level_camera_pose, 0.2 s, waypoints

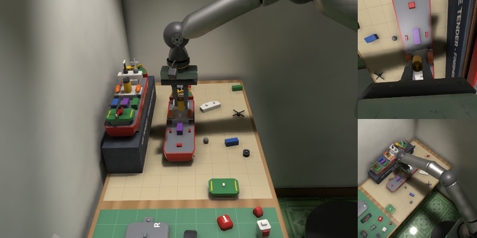R -22 524 892, 1 100 0, -100 1 10, 20. Camera 649, -3 55 83, 100 6 0
R495631473501600500400501510020

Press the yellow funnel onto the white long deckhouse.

R493635474499600501400499504015
